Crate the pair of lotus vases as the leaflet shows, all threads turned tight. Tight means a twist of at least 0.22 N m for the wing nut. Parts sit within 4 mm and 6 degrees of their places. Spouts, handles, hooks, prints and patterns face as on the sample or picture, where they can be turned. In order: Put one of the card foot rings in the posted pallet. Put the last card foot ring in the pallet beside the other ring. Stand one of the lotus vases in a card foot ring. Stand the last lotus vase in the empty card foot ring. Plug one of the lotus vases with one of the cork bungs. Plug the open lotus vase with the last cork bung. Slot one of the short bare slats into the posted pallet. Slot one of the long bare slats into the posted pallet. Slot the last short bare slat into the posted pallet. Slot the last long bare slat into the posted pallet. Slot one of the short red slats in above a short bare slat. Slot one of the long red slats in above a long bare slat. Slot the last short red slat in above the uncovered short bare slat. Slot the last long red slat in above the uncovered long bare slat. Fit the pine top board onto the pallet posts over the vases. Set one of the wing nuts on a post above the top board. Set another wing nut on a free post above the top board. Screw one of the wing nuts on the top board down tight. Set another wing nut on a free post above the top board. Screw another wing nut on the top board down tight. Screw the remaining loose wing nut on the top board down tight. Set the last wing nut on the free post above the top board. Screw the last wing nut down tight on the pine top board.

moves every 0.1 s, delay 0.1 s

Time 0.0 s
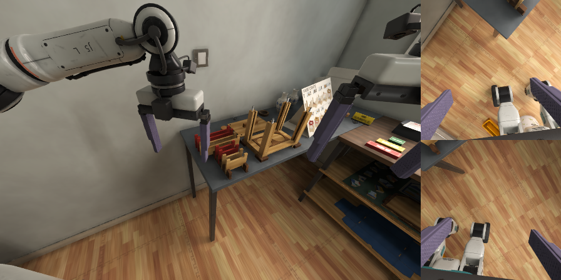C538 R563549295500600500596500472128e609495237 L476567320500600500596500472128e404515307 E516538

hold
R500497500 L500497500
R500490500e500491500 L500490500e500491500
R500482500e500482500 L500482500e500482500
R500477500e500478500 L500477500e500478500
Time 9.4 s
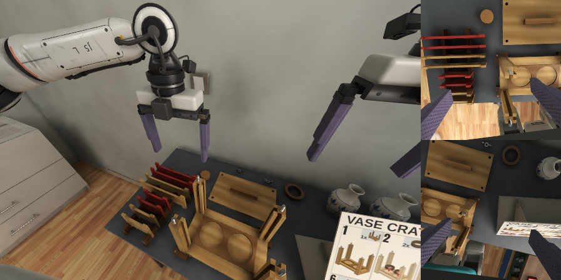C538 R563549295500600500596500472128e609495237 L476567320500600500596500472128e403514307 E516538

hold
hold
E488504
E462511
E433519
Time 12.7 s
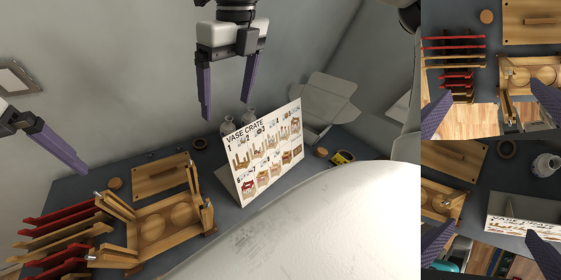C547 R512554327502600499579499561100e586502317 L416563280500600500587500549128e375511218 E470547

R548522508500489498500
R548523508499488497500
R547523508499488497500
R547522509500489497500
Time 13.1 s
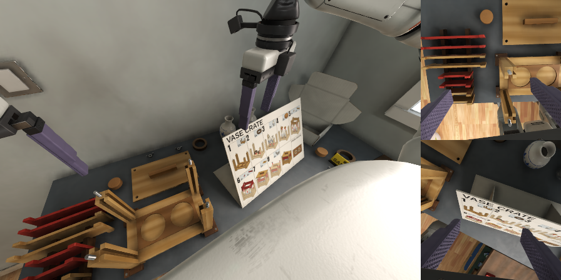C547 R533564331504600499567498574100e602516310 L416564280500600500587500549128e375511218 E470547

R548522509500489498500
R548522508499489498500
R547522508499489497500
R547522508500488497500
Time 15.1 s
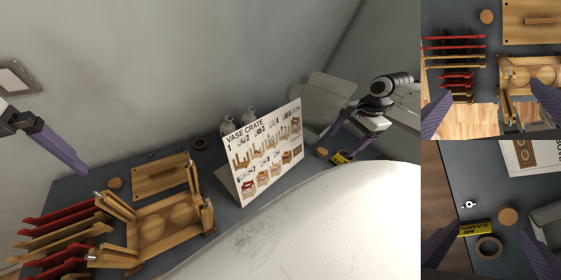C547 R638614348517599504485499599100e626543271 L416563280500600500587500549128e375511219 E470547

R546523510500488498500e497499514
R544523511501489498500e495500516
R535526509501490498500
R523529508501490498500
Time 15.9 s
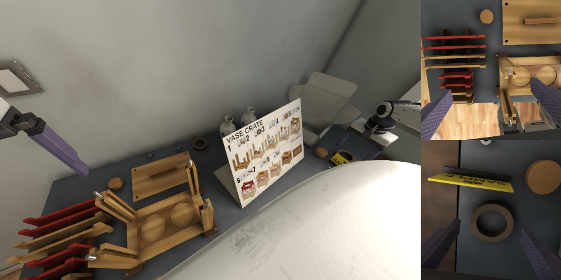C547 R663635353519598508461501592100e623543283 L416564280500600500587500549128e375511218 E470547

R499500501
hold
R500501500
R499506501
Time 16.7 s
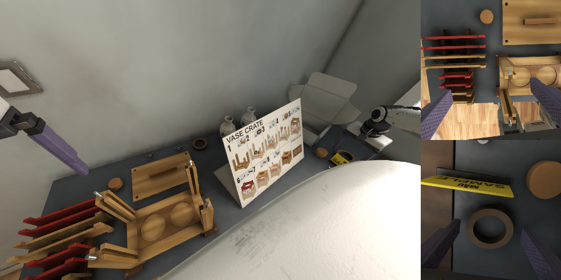C547 R663639353519598508461500592100e622542286 L416564280500600500587500549128e375511218 E470547

R500502500
hold
R500500500500500500473
hold
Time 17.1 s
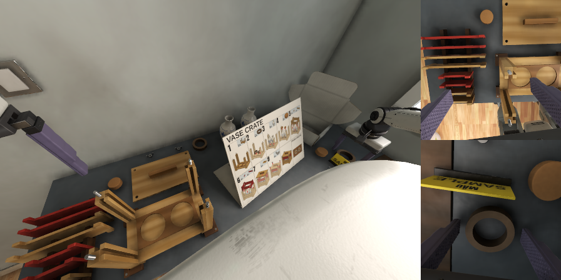C547 R663640354519598508461500592100e621542287 L416563280500600500587500549128e375511219 E470547

hold
hold
hold
hold
hold
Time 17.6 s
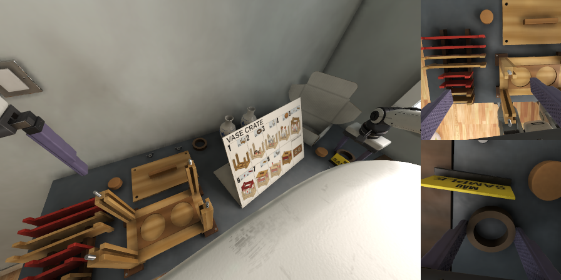C547 R663640353519598508461500592077e621542286 L416563280500600500587500549128e375511219 E470547

hold
R500487500500500500495
R499473500
R499460499
R498453499
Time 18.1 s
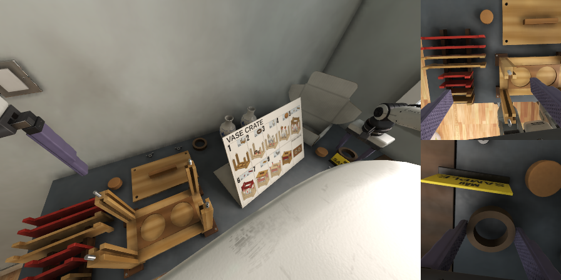C547 R662632353519598508461500592077e624541281 L416563280500600500587500549128e375511219 E470547

R489452497
R477456495
R463466493e505501481
R453476490e504503482
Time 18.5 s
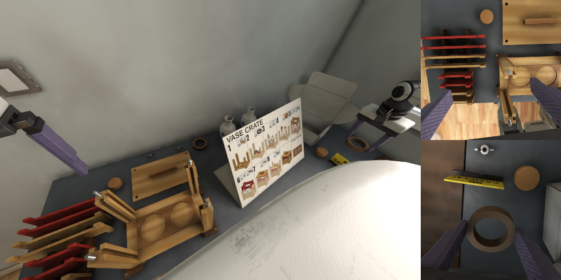C547 R656612352520598509461500592077e626541272 L416563280500600500587500549128e375511219 E470547

R448482490e503502484
R447484489e501503491
R447484489
R447484490
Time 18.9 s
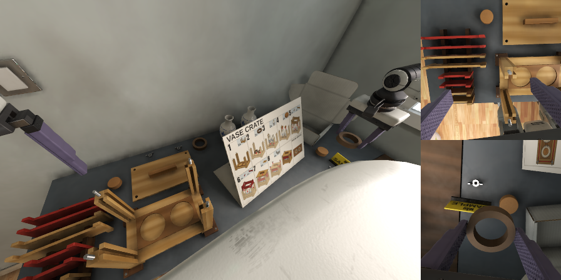C547 R634604348520598509461500592077e627542267 L416564280500600500587500549128e375511219 E470547

R446485489
R446483489e499500508
R446483489e498501513
R446484489e497499517
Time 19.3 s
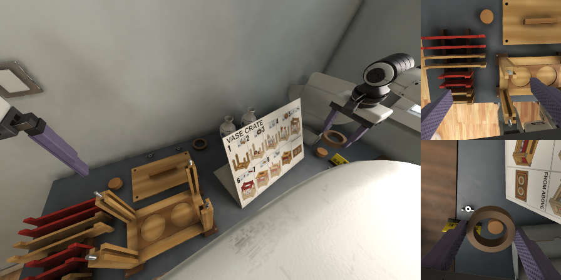C547 R611596343520598509461500592077e627541270 L416564280500600500587500550128e375511219 E470547

R446484489e496496521
R446484489e493494527
R446484489e491493531
R447483490
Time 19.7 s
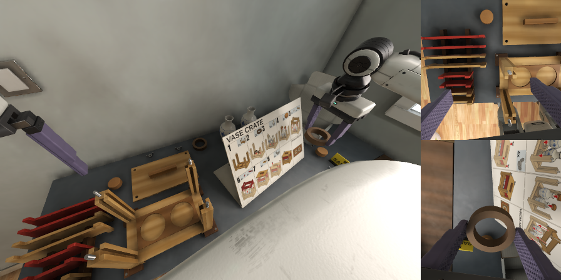C547 R588588339520598509461500592077e624539281 L416563280500600500587500549128e375511219 E470547

R447483489
R447483489
R448483489
R448483490
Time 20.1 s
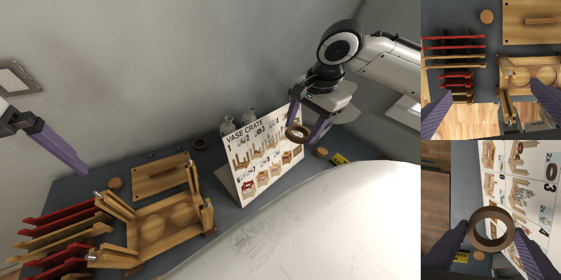C547 R565580334520598509461500592077e615533298 L416563280500600500587500549128e375511219 E470547

R448483489
R448484488e463479537
R449485486
R449486484e458476529
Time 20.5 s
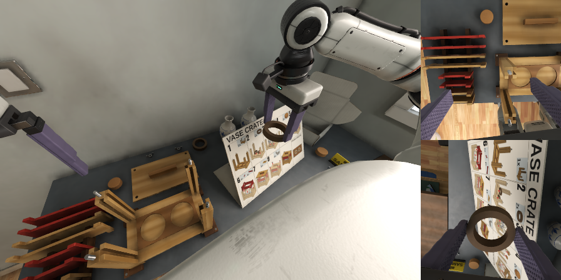C547 R543573329520598508461500592077e599524315 L416563280500600500587500549128e375511219 E470547

R449490481e457469522
R450492478e457461514
R452494475e455464510
R453496473e453471508
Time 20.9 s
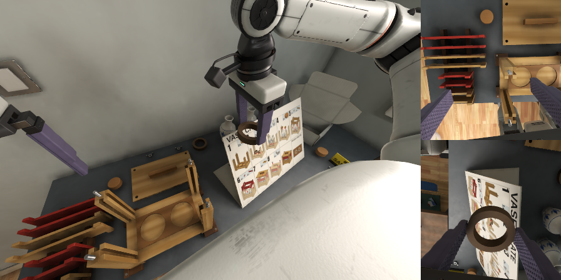C547 R520568321520598508461500592077e578509323 L416563280500600500587500549128e375511219 E470547

R454499471
R454500469
R454500468
R454501468e447487496
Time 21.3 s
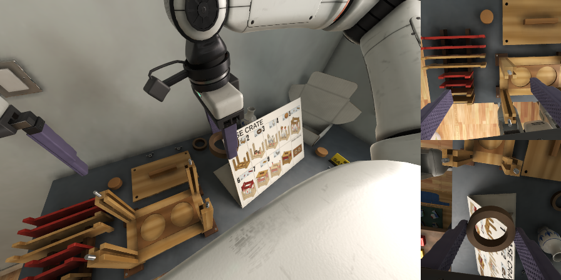C547 R500568308520598508461500592077e555501325 L416563280500600500587500549128e375511219 E470547

R455504469
R456508470
R460520472
R466532477
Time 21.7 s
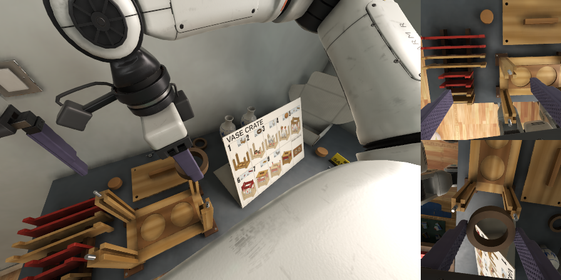C547 R480570294520598508461500592077e531499322 L416563280500600500587500549128e375511219 E470547

R476543485
R486550491
R494555496
R498555500
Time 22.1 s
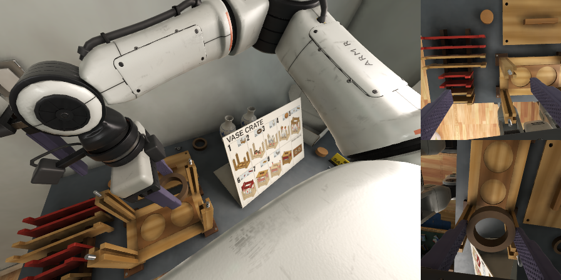C547 R471590288520598508461500592077e519510322 L416563280500600500587500549128e375511219 E470547

R500555501
R500554500
R500550500e488525499
R500544501
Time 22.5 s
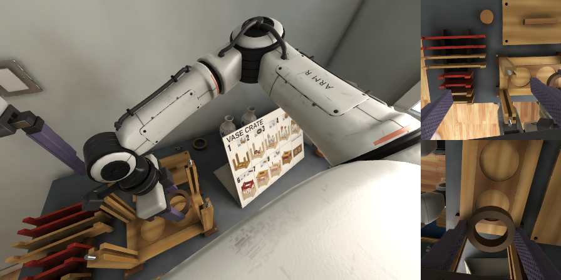C547 R471614288520598508461501592077e514522323 L416563280500600500587500549128e375511218 E470547

R500526501
R500508500
hold
hold
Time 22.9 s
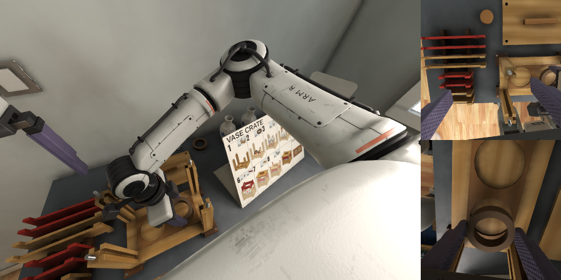C547 R471624288519598508461500592077e513526323 L416563280500600500587500549128e375511218 E470547

hold
hold
R500509500
R500516500
R500512500
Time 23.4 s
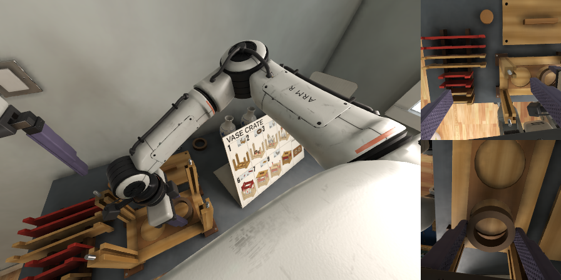C547 R471626288519598508461500592077e513529323 L416563280500600500587500549128e375511219 E470547

hold
hold
R500500500
hold
R500502500
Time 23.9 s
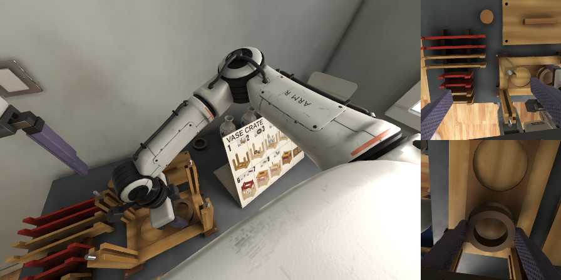C547 R471628288519598508461500592077e513529323 L416563280500600500587500549128e375511219 E470547

R500504499
R500506499
R500507499
R500507500
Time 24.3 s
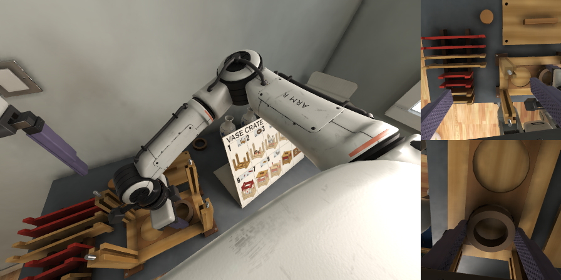C547 R471631287519598508461500592077e512531323 L416563280500600500587500549128e375511219 E470547

R500506500
R500504500
hold
hold
R500502500501500500511
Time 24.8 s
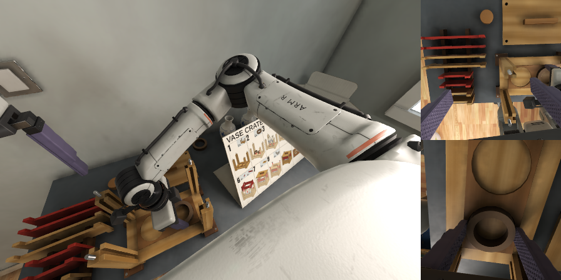C547 R471632288519598508461500592077e512532323 L416563280500600500587500549128e375511219 E470547

hold
R500502500500500500500
hold
R500492500
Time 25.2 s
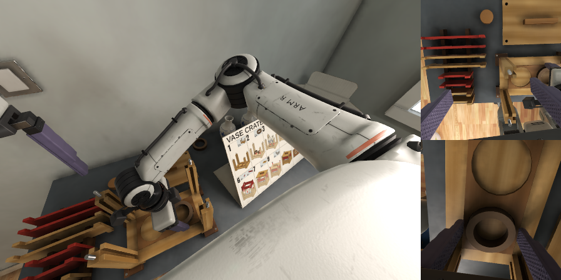C547 R471633287519598508461500592088e511532322 L416563280500600500587500549128e375511219 E470547

R500479500
R500466500500503501500e507477502
R499456500499506503500
R499450499499509504500
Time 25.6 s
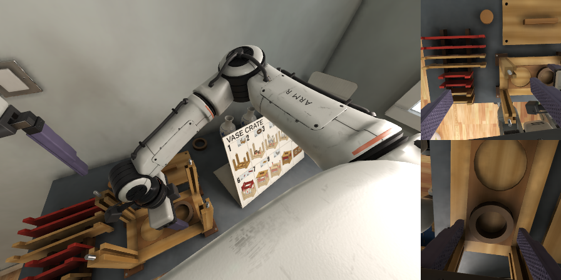C547 R471622287518598508464499593088e515524324 L416564280500600500587500549128e375511219 E470547

R500447499499510503500
R499446499499510503500e518470500
R499447499499511504500e520470499
R499447501499512504500e521474499
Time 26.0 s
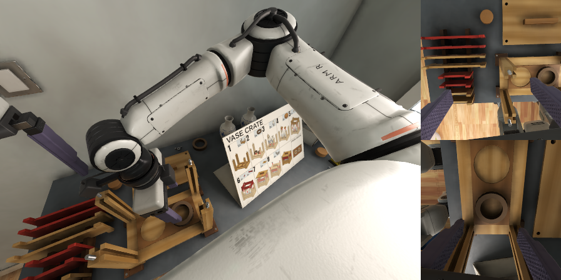C547 R471598287513599504478499598088e524510324 L416564280500600500587500550128e375511218 E470547

R500448506499512504500e523476499
R501455516499513505512
R503467530500516506500
R505485543500516506500
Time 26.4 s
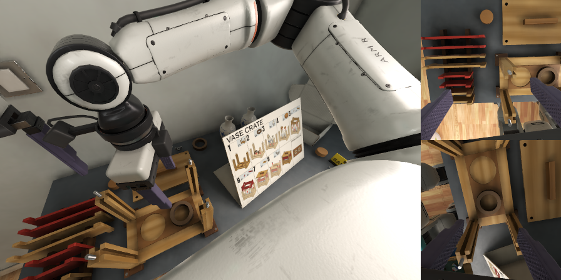C547 R471577292505600501498499600088e537503325 L416563280500600500587500549128e375511219 E470547

R506503549501514505500
R506514551501512504500
R506519550502511504500e525513506
R507520550502510504500e522511504
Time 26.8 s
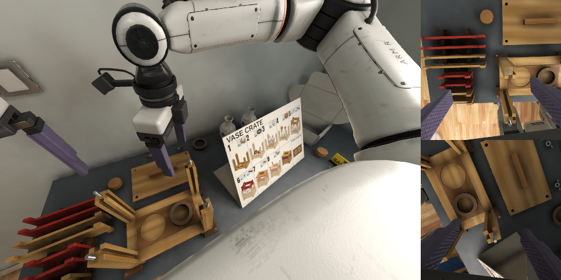C547 R474579313497600502519499598100e550508328 L416564280500600500587500549128e375511218 E470547

R507520550502510504500
R506521550502511504500
R507521550502511504500
R507520550502510504500
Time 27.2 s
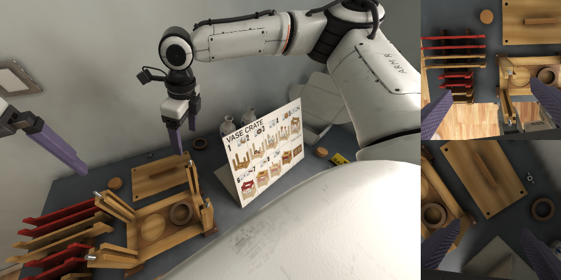C547 R477588335492600505535498594100e558515330 L416563280500600500587500549128e375511218 E470547

R507520550502510504500
R506520550502511504500e505512502
R506520550502511504500e502512502
R506524546503510504500e502515502
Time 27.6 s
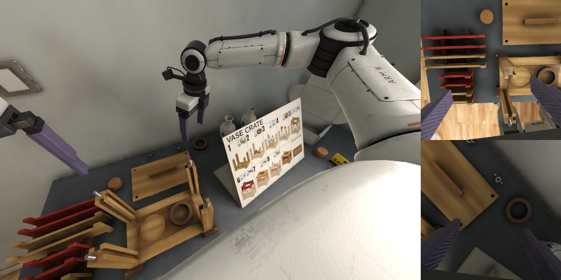C547 R480597358487599508550499587100e560522331 L416563280500600500587500549128e375511218 E470547

R505532541503509504500e498518503
R504540531502506503500e495520503
R502547518501504502500e493524503
R500550508e493525502
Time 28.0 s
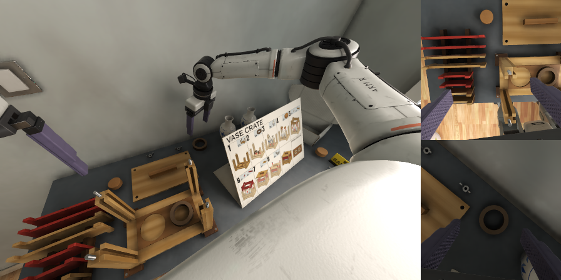C547 R482612374484598512559500581100e558531333 L416563280500600500587500549128e375511219 E470547

R499547503e491520501
R499539500
R499528499
R500517500
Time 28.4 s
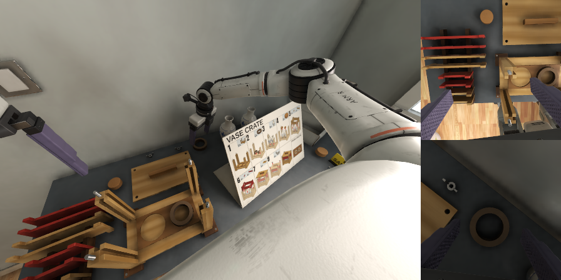C547 R482631375484598512560500580100e555539333 L416563280500600500587500549128e375511218 E470547

R500507500
hold
hold
hold
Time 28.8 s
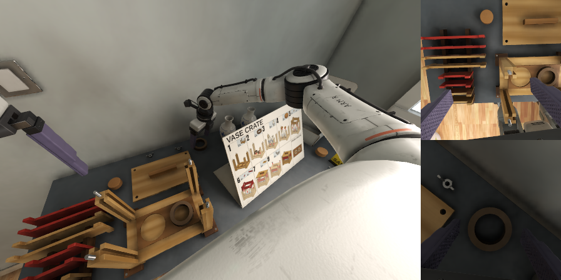C547 R482634375483598513560500580100e555540333 L416563280500600500587500549128e375511219 E470547

R500506499
R499512499
R499514499
R500511500
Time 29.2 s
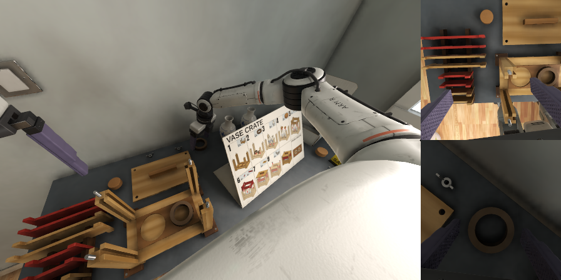C547 R482638375483598513560500580100e553542333 L416563280500600500587500549128e375511218 E470547

R501506500
hold
R500500501
R500500500500500500473
hold
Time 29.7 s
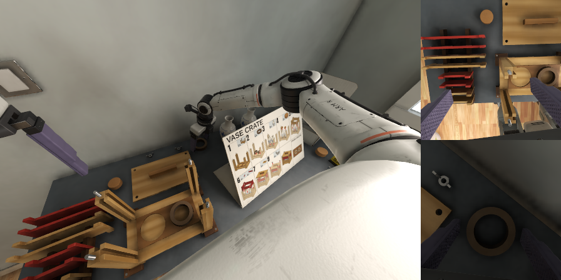C547 R482640375483598513560500580100e553543332 L416563280500600500587500549128e375511219 E470547

R500500500
hold
hold
hold
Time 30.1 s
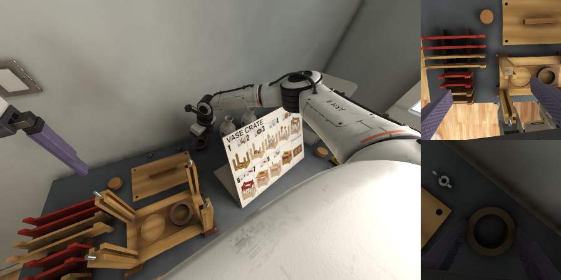C547 R482640375483598513560500580077e553543332 L416563280500600500587500549128e375511219 E470547

hold
R500500500500500500496
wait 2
R500487500
R500473500
R500461500500499500500
R499456497500497500500e509476501
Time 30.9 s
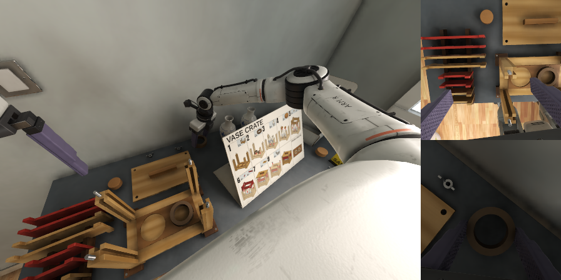C547 R482630375483598513560500580077e556538333 L416563280500600500587500549128e375511219 E470547

R496456488500497500500e507475500
R491462475499497500500e506478499
R487477462499496499500
R484491453500496499500
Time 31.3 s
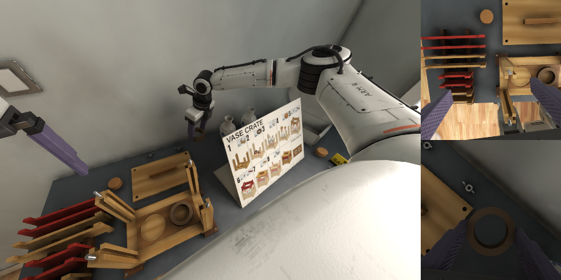C547 R479614365483598512555500583077e559529332 L416564280500600500587500549128e375511219 E470547

R482498449500497500500
R482499449499497500500
R482500449499497500500e485493500
R482500450499497500500
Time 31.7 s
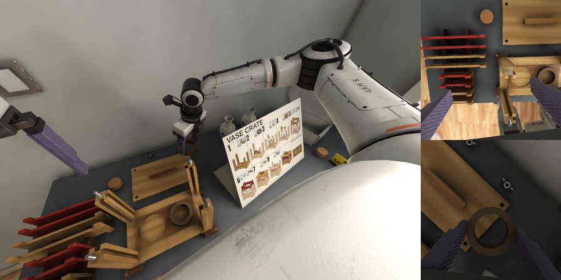C547 R471613342482598511552499586077e555526332 L416563280500600500587500550128e375511219 E470547

R483499450499497500500
R483499449499497500500
R483500449500497500500
R482500449500497500500
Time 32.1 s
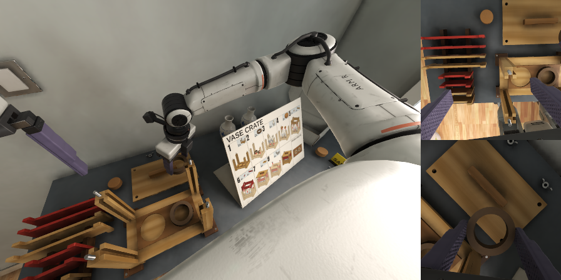C547 R463613320482598511548499588077e544525332 L416563280500600500587500549128e375511219 E470547

R482500449499497500500e467496495
R482499449499496501500
R482499449500496501500
R483500449500497500500
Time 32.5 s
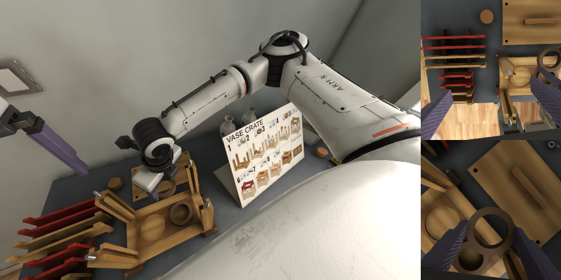C547 R455613297481598510543499590077e528524329 L416563280500600500587500549128e375511219 E470547

R483503450499497500500
R484508454499497500500e462505483
R489521470500497500500e472511487
R495533487500497500500e484518493
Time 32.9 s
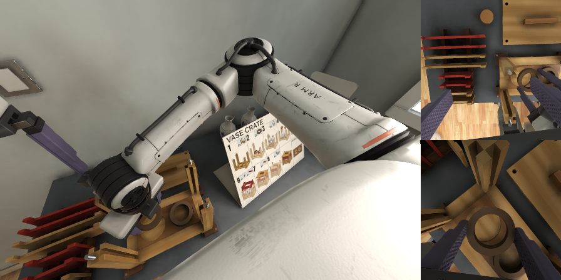C547 R448617279482598509539499592077e512527322 L416563280500600500587500549128e375511219 E470547

R498532496499498501500
R500524500
R501512500
R500503500
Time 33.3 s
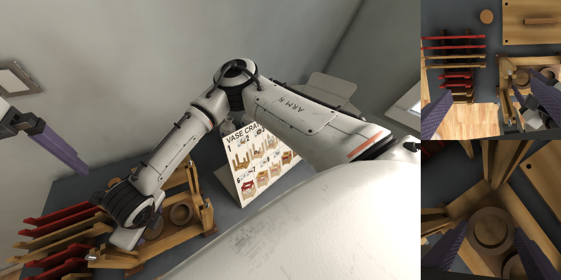C547 R448628278481598508538500593077e510534322 L416564280500600500587500549128e375511219 E470547

R500500500
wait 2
R500502500
R500504500
R500506500
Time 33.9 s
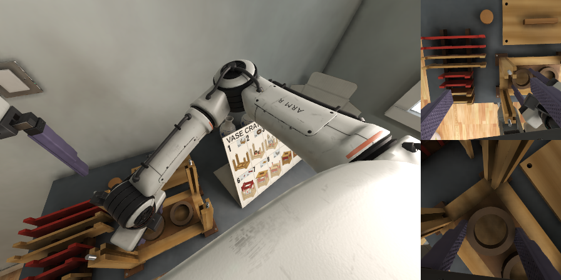C547 R448629278481598508538500593077e510535322 L416564280500600500587500549128e375511219 E470547

R500507500
R500507500
R500507500
hold
